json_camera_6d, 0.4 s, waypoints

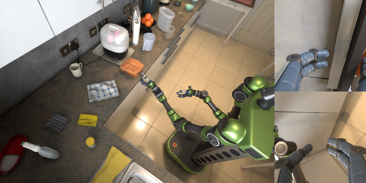R 428 28 1433, -85 13 51, 50 49 71, 32, tips 0 -25 146, 12 24 146, -12 23 147. L 33 -121 1345, -84 -47 25, 6 -55 -83, 68, tips 0 93 135, 12 8 133, -12 8 133. Base. Camera 1903, 9 -54 -84
{"right": {"position": [0.428, 0.028, 1.433], "rotation": [0.151, -0.864, 0.481, 0.503, 0.486, 0.715], "gripper": 0.032, "thumb": [0.000, -0.025, 0.146], "index": [0.012, 0.024, 0.146], "middle": [-0.012, 0.023, 0.147]}, "left": {"position": [0.033, -0.121, 1.345], "rotation": [-0.535, 0.684, -0.497, 0.063, -0.554, -0.830], "gripper": 0.068, "thumb": [0.000, 0.093, 0.135], "index": [0.012, 0.008, 0.133], "middle": [-0.012, 0.008, 0.133]}, "base": [0.000, 0.000, 0.000]}

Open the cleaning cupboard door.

{"right": {"position": [0.428, 0.028, 1.433], "rotation": [0.151, -0.864, 0.481, 0.503, 0.486, 0.715], "gripper": 0.032, "thumb": [0.000, -0.025, 0.146], "index": [0.012, 0.024, 0.147], "middle": [-0.012, 0.024, 0.147]}, "left": {"position": [0.023, -0.127, 1.347], "rotation": [-0.535, 0.684, -0.496, 0.062, -0.554, -0.830], "gripper": 0.068, "thumb": [0.000, 0.093, 0.136], "index": [0.012, 0.008, 0.133], "middle": [-0.012, 0.009, 0.133]}, "base": [0.000, 0.000, 0.000]}
